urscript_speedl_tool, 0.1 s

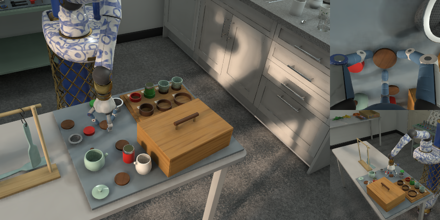R -199 955 1028, 0 100 0, 100 0 -8, 60, tips 0 -39 140, 33 19 140, -33 19 140. Base. Camera 979, 4 64 77, 100 -6 0

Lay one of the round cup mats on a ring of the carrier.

speedl(in_tool([0.010, 0.000, 0.007, 0.00, 0.00, 0.00]), a=5)
rq_move(146)
set_thumb([0.000, 0.000, 0.000])
set_index([0.000, 0.000, 0.000])
set_middle([0.000, 0.000, 0.000])
set_base([0.000, 0.000, 0.00])
